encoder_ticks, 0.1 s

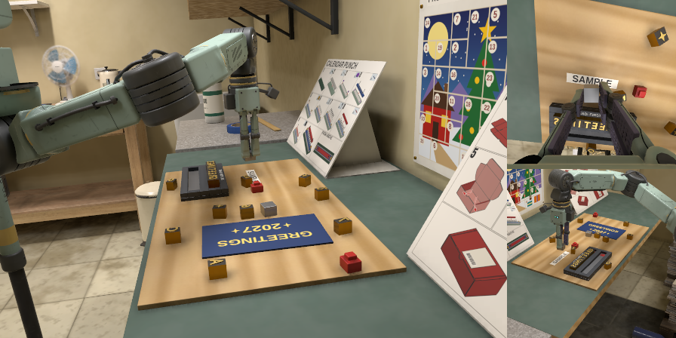R joints 35 103 -78 101 -75 99 60, 696 147 943, 0 0 -100, 14 -99 0, 25. Torso joints 618. Camera 584 -831 1177, 12 95 -28, 99 -14 -7
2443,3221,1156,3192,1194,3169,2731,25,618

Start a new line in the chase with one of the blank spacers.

2443,3221,1179,3248,1212,3175,2572,21,618
